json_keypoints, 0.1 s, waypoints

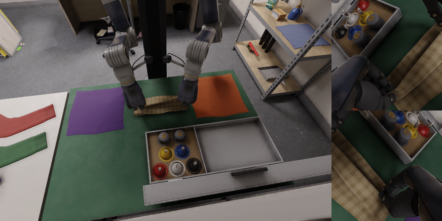R 479 -117 53, -29 0 -96, 92 28 -28, 0, tips 19 52 120, 23 56 127, 8 51 126, -12 47 122, -28 49 109. L 488 65 50, -29 1 -96, -91 31 28, 0, tips 16 -32 123, 20 -46 124, 3 -46 125, -12 -47 122, -27 -49 110. Base. Camera 904 -60 638, -53 7 -84, 14 99 -1
{"right": {"points": [514.1, -116.8, 167.2, 469.6, -120.1, 55.4, 487.9, -114.6, 49.7], "thumb": [19.5, 51.7, 119.7], "index": [23.0, 56.4, 127.0], "middle": [7.7, 50.6, 125.7], "ring": [-12.0, 46.9, 121.6], "little": [-28.0, 49.1, 109.4]}, "left": {"points": [523.0, 64.5, 165.3, 478.8, 68.3, 53.3, 496.9, 62.0, 47.7], "thumb": [15.6, -32.0, 123.5], "index": [19.6, -46.0, 124.0], "middle": [3.4, -45.6, 125.3], "ring": [-12.3, -46.5, 122.0], "little": [-27.2, -49.2, 109.5]}, "base": [0.0, 0.0, 0.000]}

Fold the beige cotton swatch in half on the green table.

{"right": {"points": [524.0, -118.3, 197.2, 479.5, -121.5, 85.4, 497.8, -116.0, 79.7], "thumb": [21.3, 79.5, 99.8], "index": [18.7, 27.1, 112.1], "middle": [5.5, 39.5, 118.6], "ring": [-12.0, 47.0, 121.6], "little": [-27.8, 50.0, 109.4]}, "left": {"points": [532.8, 63.1, 195.3, 488.5, 66.9, 83.4, 507.1, 60.5, 77.6], "thumb": [17.5, -50.3, 117.3], "index": [19.4, -34.9, 118.8], "middle": [4.9, -40.7, 122.3], "ring": [-12.3, -47.1, 122.0], "little": [-27.9, -50.2, 109.5]}, "base": [0.7, 0.0, 0.000]}
